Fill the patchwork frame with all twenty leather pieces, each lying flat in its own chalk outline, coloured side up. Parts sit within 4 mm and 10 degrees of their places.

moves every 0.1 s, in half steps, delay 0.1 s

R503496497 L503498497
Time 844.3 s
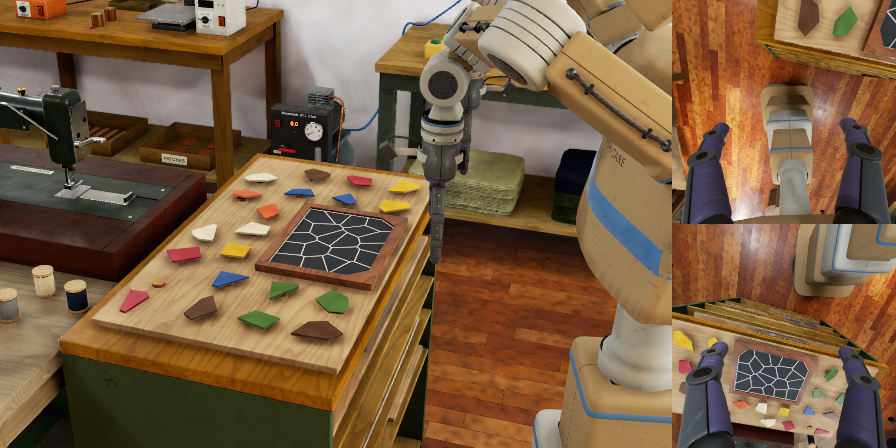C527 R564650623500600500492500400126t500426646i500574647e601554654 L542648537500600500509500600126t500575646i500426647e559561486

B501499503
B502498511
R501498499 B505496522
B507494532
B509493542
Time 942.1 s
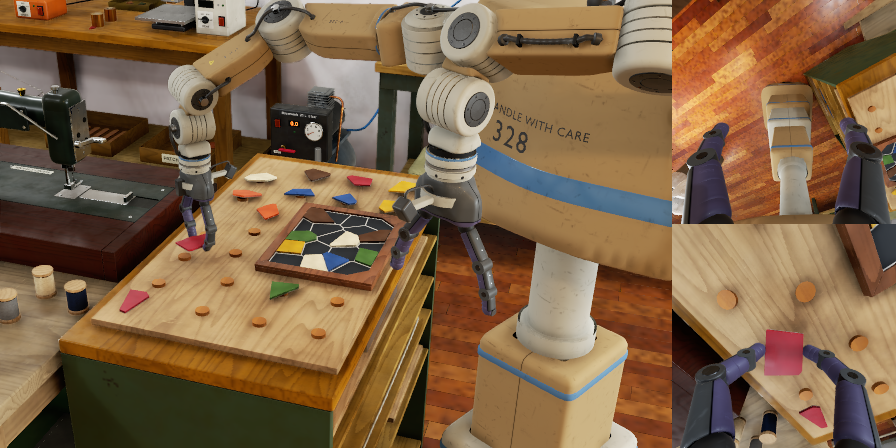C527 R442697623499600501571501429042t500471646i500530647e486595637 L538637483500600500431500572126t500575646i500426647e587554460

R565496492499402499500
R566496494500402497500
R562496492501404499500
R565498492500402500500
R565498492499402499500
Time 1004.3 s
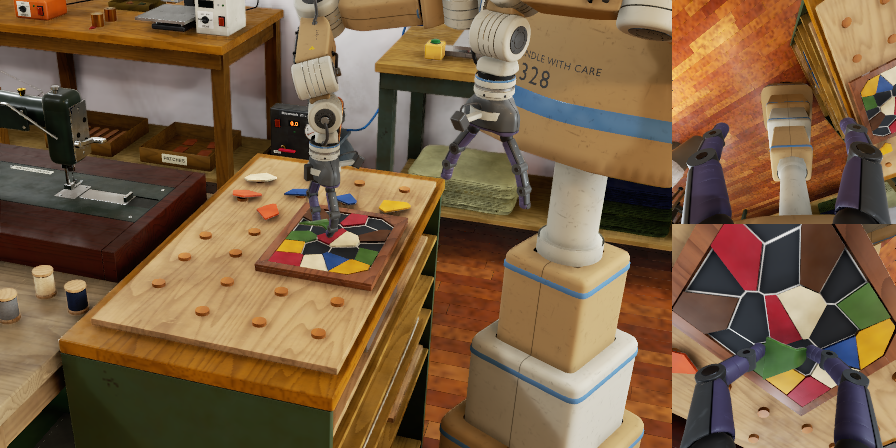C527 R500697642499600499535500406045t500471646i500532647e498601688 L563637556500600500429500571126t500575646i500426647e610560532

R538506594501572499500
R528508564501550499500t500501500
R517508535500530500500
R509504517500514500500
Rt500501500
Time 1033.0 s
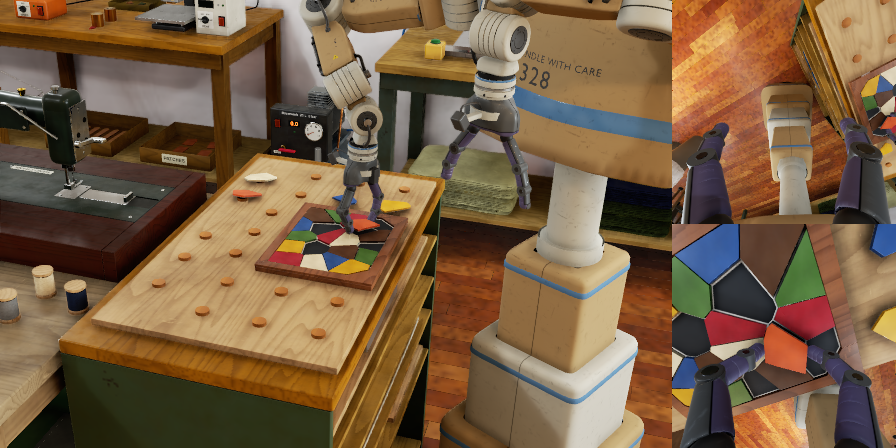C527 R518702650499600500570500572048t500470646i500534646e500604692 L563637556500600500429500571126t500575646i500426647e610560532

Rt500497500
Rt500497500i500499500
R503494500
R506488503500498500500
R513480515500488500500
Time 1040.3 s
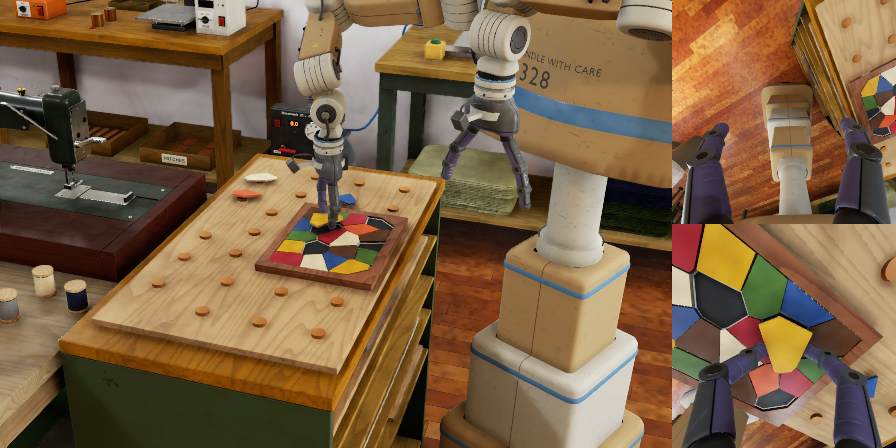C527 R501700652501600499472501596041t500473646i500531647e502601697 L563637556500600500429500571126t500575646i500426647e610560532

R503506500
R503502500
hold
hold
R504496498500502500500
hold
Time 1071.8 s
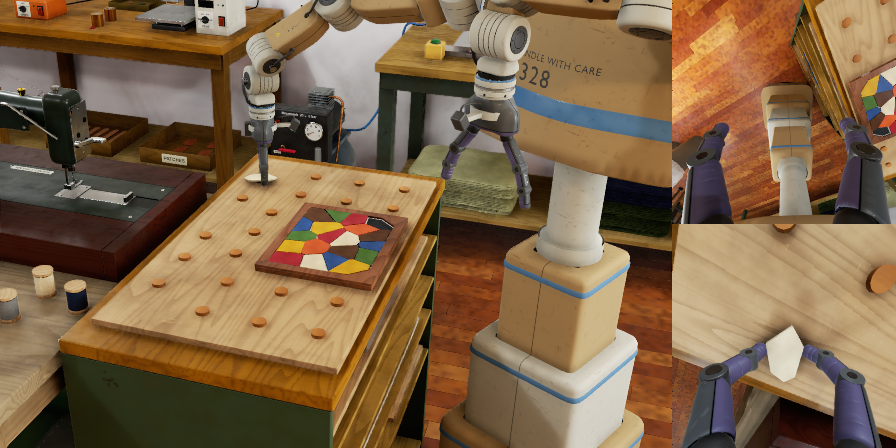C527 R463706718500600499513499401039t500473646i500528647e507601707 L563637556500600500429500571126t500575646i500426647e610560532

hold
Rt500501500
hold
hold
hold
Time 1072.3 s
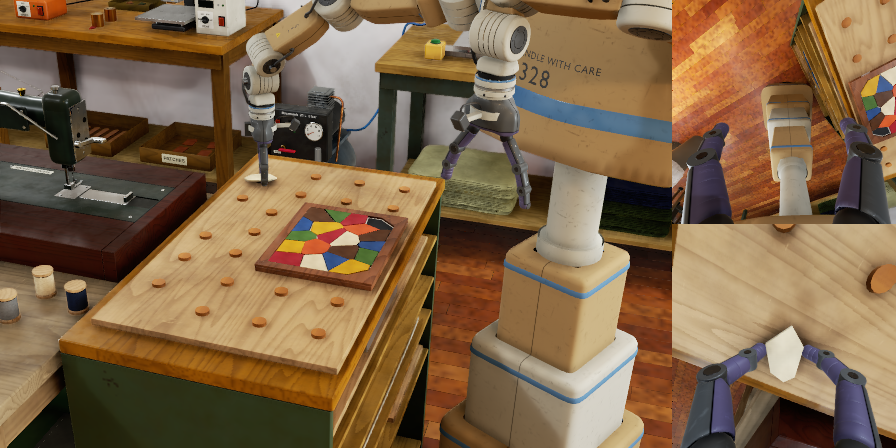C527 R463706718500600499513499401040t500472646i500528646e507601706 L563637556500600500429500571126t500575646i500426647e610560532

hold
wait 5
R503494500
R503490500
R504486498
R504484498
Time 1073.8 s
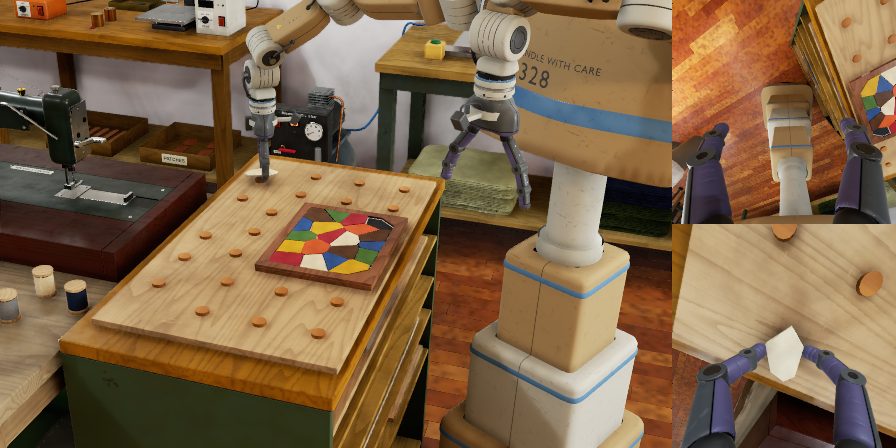C527 R464701717500600500518500402040t500472646i500528646e509597710 L563637556500600500429500571126t500575646i500426647e610560532

R583472427500426500500
R593482415500414500500
R599492409499408499500
R600498408499406499500
R599498409499408499500
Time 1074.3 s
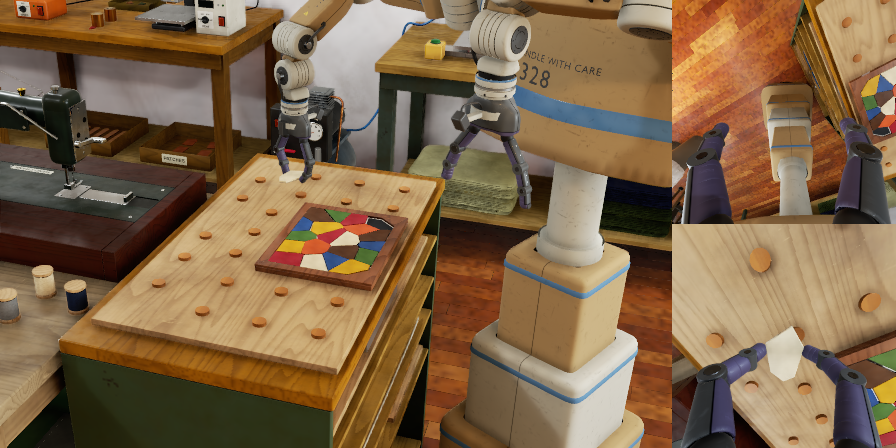C527 R484696698499600500576501435040t500472646i500528646e518589720 L563637556500600500429500571126t500575646i500426647e610560532

R602498406499406499500
R602498409500406497500
R602498409500408497500
R598498411499410499500
R589500419499418499500
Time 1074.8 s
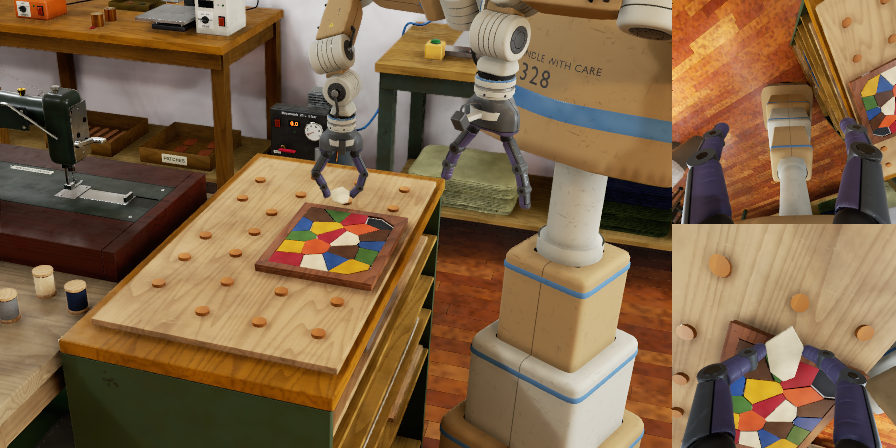C527 R510696674500600500599500515040t500472646i500528646e514592716 L563637556500600500429500571126t500575646i500426647e610560532

R574504432500432500500e452546422
R554508452500452500500
R532508472500472500500
R518504490501488499500
R507500498
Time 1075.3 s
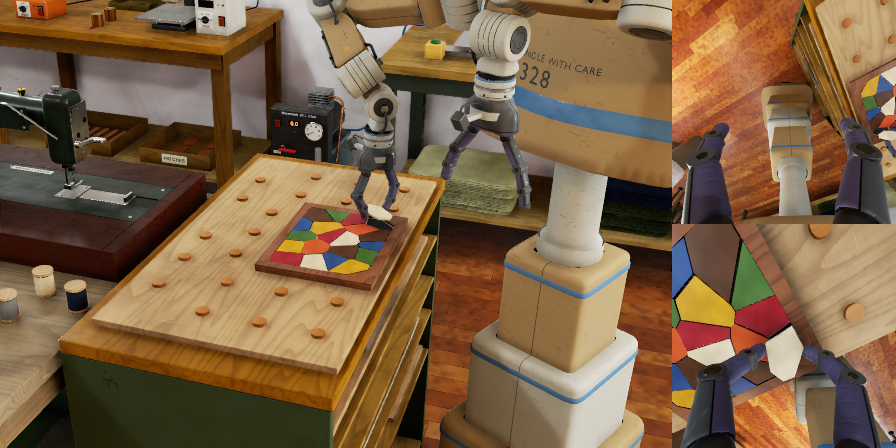C527 R527699658500600500576500565040t500472646i500528646e503603699 L563637556500600500429500571126t500575646i500426647e610560532

hold
hold
hold
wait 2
R501498499
hold
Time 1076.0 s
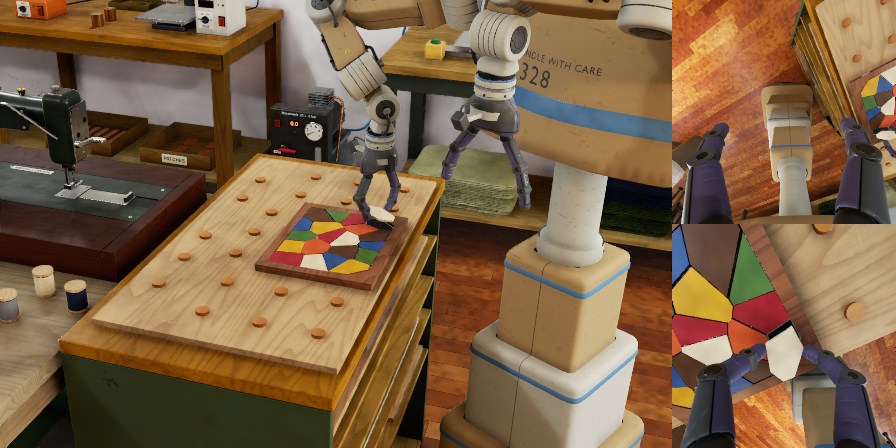C527 R527699658500600500576500565040t500472646i500528646e503603698 L563637556500600500429500571126t500575646i500426647e610560532

hold
hold
R501504501
R501510501500498500500
R503510503
R503508500
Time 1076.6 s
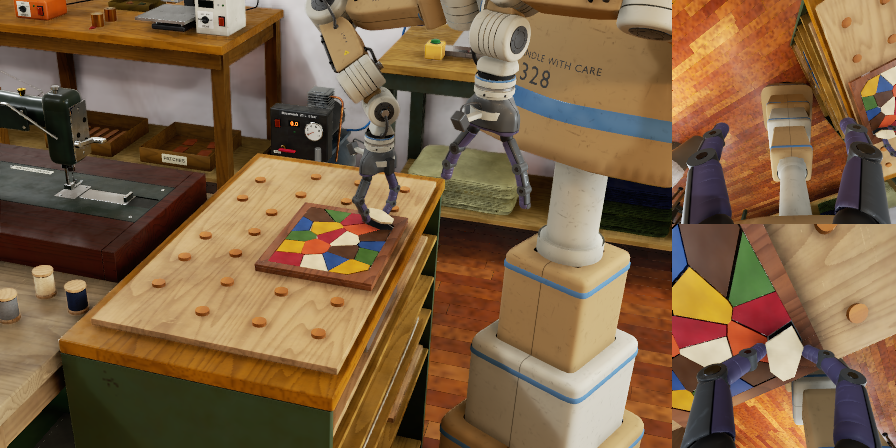C527 R527701658500600500575500566040t500472646i500528646e503604698 L563637556500600500429500571126t500575646i500426647e610560532

hold
hold
hold
Ri500499500
Rt500501500i500499500
Rt500498500i500502500
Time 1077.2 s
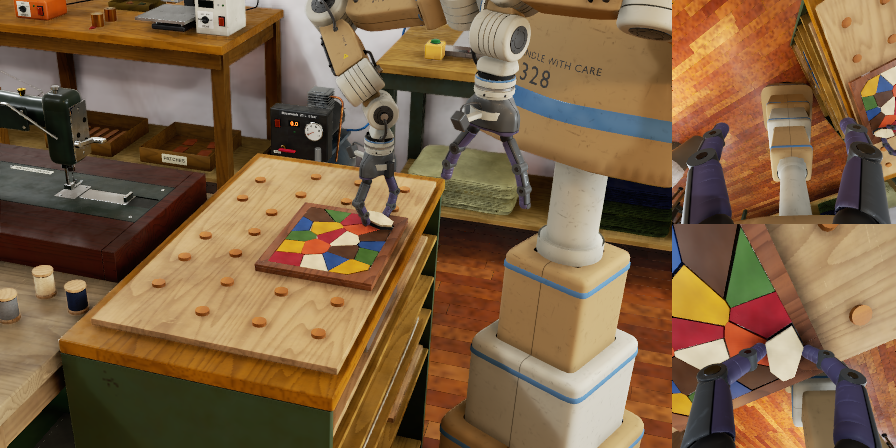C527 R527702658500600500575500566040t500472646i500528646e503605698 L563637556500600500429500571126t500575646i500426647e610560532

Rt500497500i500503500
hold
Rt500498500i500501500
R503496500
R503492500t500499500
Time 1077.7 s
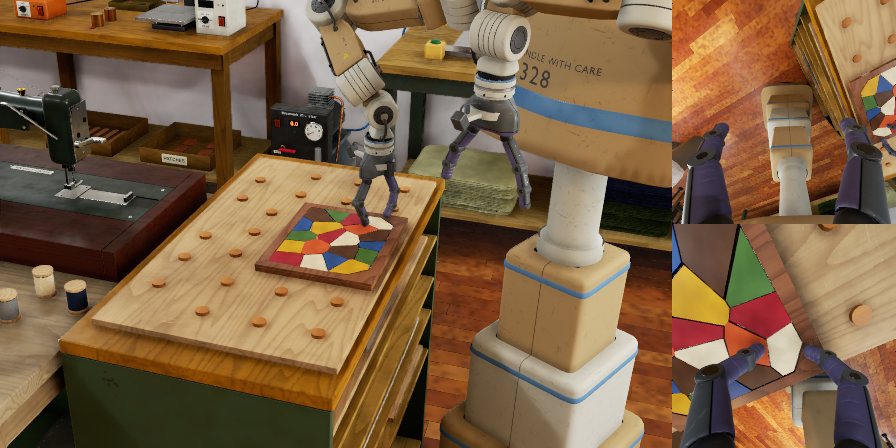C527 R527702658500600500575500566045t500469646i500531646e503604698 L563637556500600500429500571126t500575646i500426647e610560532

R499484499499510501500
R487474496500524500500
R471464492500546500500
R454452487500572500500
R443440485500588500500
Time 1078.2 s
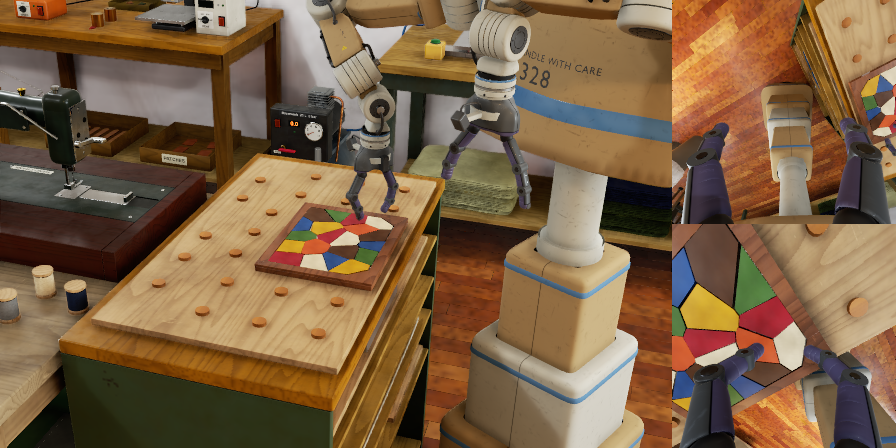C527 R522696657500600500589500545046t500468646i500531646e504600701 L563637556500600500429500571126t500575646i500426647e610560532

R439434486500596500500
R440436488500594500500
R449442488500584500500
R460454490500566500500
R476470494500542500500
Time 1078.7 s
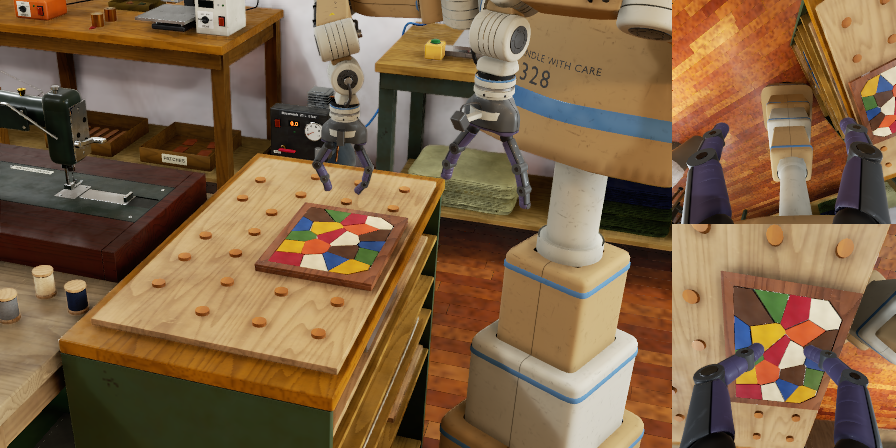C527 R508682654500600499596500473046t500468646i500531646e504595703 L563637556500600500429500571126t500575646i500426647e610560532

R489484498501522501500
R497492497501508501500
hold
hold
hold
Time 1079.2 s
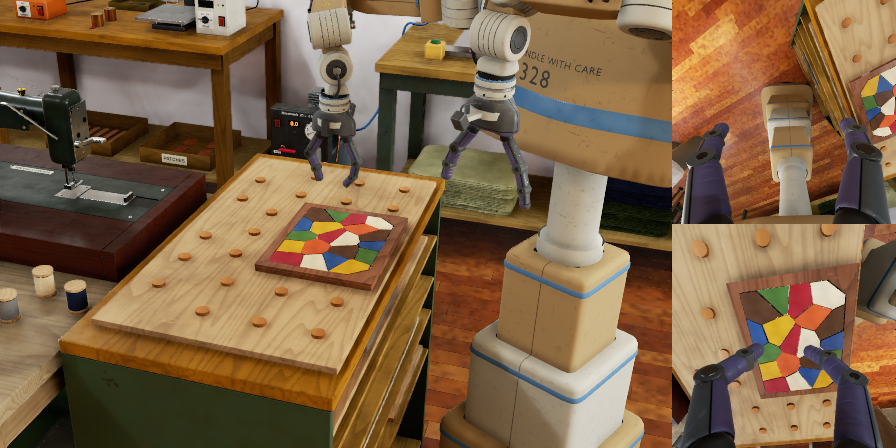C527 R504678652500600499589500453046t500468646i500531646e504594702 L563637556500600500429500571126t500575646i500426647e610560532

hold
hold
hold
hold
hold
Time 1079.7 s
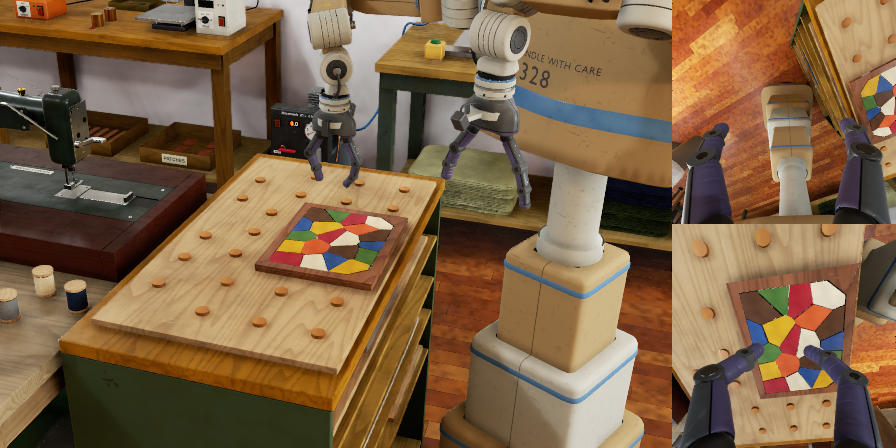C527 R504678653500600500589500454046t500468646i500531646e504594702 L563637556500600500429500571126t500575646i500426647e610560532

hold
hold
hold
hold
hold
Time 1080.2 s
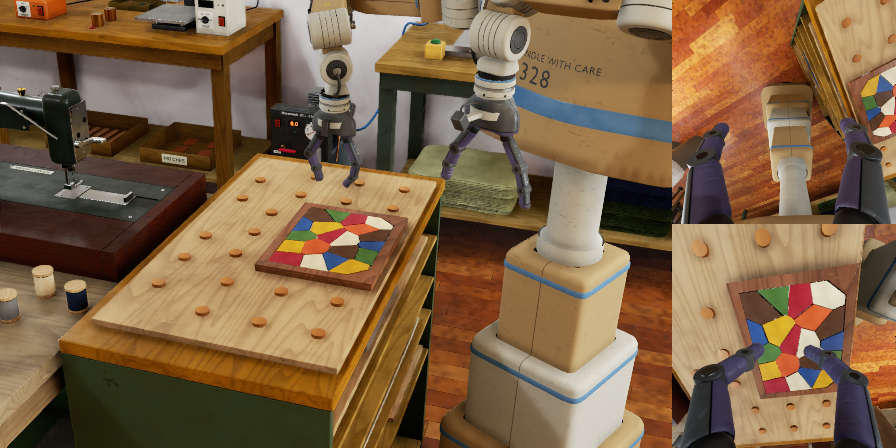C527 R504678653500600500589500454046t500468646i500531646e504594702 L563637556500600500429500571126t500575646i500426647e610560532

done
